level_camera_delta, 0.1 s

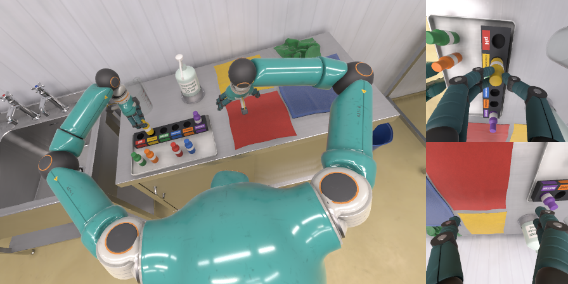R -11 586 522, -9 90 42, -98 -1 -19, 126, tips 0 -75 146, 12 74 147, -12 74 147. L -418 638 515, 1 100 1, -19 -1 98, 12, tips 0 16 146, 12 -12 146, -12 -15 147. Base. Camera 1665, -15 85 51, 98 18 0

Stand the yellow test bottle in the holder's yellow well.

R500500500 L500506500500500500488t500491497i500507497m500510496 B500500500
